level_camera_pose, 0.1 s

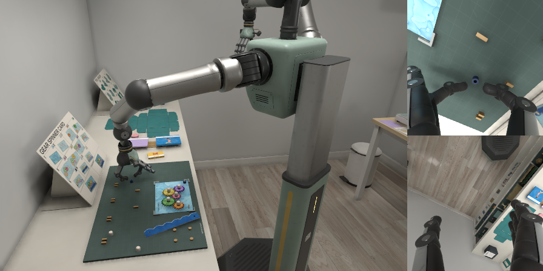R 264 256 1740, 0 100 0, -72 0 -69, 126, tips 0 -75 145, 23 74 147, 0 74 147, -23 74 147. L -319 712 1056, 4 100 3, -83 6 -56, 25, tips 0 22 129, 23 -100 132, 0 -20 131, -23 -101 130. Base. Camera 744, 1 42 91, 100 -1 0
R566564685500600500428500431126t500500500i500500500m500500500r500500500 L420678514504600503417506444025t500500500i500500500m500500500r500500500 B500500500

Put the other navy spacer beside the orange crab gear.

L420681514505600503417506444015t500495500i500497497m500506500r500498499
